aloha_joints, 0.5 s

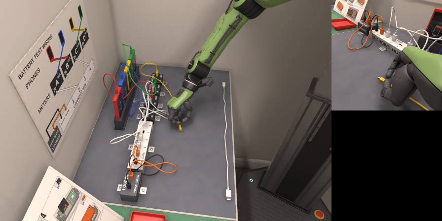R joints -39 46 68 16 87, 227 -492 19, 29 34 -89, 82 -57 5, 0, tips 18 37 106, 19 57 108, 6 43 74, -10 40 66. Torso joints 896. Base. Camera 838 -174 824, -58 -37 -73, -54 84 0
[-0.686, 0.797, 1.181, 0.285, 1.521, 0.00, 0.018, 0.037, 0.106, 0.019, 0.057, 0.108, 0.006, 0.043, 0.074, -0.010, 0.040, 0.066, 0.896, 0.000, 0.000, 0.000]

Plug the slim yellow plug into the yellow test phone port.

[-0.652, 0.762, 1.164, 0.256, 1.495, 0.00, 0.018, 0.037, 0.106, 0.019, 0.057, 0.108, 0.006, 0.043, 0.075, -0.010, 0.040, 0.067, 0.896, 0.000, 0.000, 0.000]
